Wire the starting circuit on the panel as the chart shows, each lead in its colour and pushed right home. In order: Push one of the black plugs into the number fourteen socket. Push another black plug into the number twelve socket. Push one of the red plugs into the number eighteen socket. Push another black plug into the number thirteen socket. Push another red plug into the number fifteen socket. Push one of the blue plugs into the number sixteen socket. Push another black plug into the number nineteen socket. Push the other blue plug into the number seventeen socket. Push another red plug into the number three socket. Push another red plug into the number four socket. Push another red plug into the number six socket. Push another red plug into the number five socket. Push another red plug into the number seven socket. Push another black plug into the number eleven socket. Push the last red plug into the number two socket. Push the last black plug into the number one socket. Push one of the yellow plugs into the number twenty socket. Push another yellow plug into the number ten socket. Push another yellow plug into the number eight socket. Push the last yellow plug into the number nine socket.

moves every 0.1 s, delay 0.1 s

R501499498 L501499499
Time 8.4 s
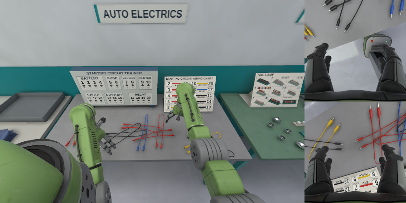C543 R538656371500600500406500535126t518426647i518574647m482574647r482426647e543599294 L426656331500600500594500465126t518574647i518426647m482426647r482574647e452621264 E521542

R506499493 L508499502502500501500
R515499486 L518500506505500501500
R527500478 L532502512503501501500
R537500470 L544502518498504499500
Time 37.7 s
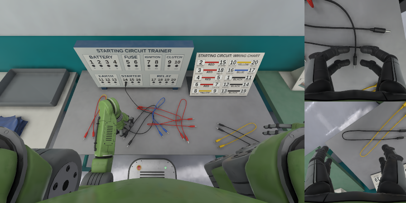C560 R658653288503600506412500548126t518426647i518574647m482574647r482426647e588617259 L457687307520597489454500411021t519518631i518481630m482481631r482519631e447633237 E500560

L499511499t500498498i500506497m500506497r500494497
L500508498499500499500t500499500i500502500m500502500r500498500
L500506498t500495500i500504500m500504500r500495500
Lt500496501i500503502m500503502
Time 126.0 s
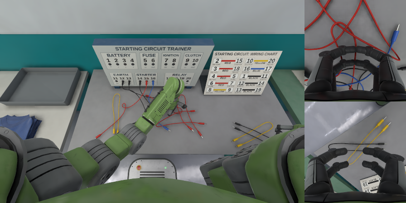C560 R657651285503600506412500547033t519476631i518524631m482524631r482476631e586613257 L526680336503600498444501417000t519507632i518494632m482493630r482506630e475627278 E500560

L525503469500506500500
L527504466500507500500
L528504465500507500500
L528504466499507499500
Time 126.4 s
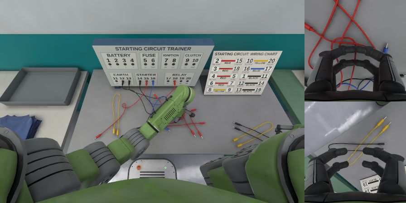C560 R657651285503600506412500547033t519476631i518524631m482524631r482476631e586613257 L536681324503600498438500422000t519507632i518494632m482493630r482506630e478628273 E500560

L527504467499507499500
L525505469500507499500
L519508476500505500500
L512511483500503500500t500481484i500528476r500474479
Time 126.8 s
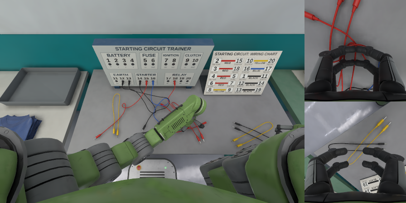C560 R656651285503600506412500547033t519476631i518524631m482524631r482476631e585613257 L547684312503600498430501428000t519507632i518494632m482493630r482506630e482628268 E500560

L506508491t500487489i500520484m500519486r500482486
Lt500501496i500502494m500502496r500499496
Lt500511500i500488499m500490500r500511500
Lt500513500i500486499m500488500r500513500
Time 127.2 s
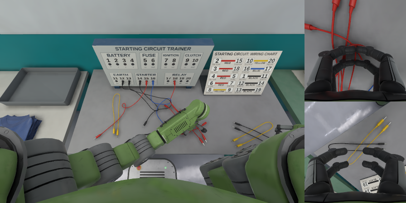C560 R656651285503600506412500547033t519476631i518524631m482524631r482476631e585613257 L550687309503600498429500429000t519508630i518494630m482492630r482507630e484628267 E500560

Li500486501m500486501r500514501
Lt500504500i500493501m500494501r500507501
Li500498501r500502501
hold
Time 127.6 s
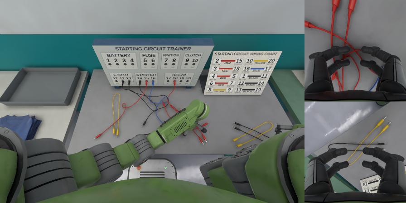C560 R656651285503600506412500547033t519476631i518524631m482524631r482476631e585613257 L550686309503600498429500429024t519520631i518480630m482480630r482520630e484629267 E500560

Li500501500m500501500r500499500
L499498500r500499500
L498489500
L495479503t500503500i500497500m500497500r500502500
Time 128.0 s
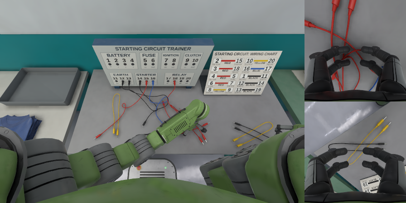C560 R656651285503600506412500547033t519476631i518524631m482524631r482476631e585613257 L550686309503600498429500429023t519520631i518481631m482481631r482520631e484629267 E500560

L483480515502500501500t500505500i500495500m500495500r500505500
L470487528502500503500
L460494537503499504500
R498499500 L457497541503499504500
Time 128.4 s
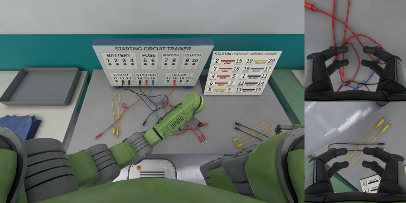C560 R656651285503600506412500547033t519476631i518524631m482524631r482476631e585613257 L541679317501600500429500429032t519524631i518477631m482476631r482524631e481628269 E500560

L458500539503499504500
L462500536503500503500
L470499528503500502500
L478499520
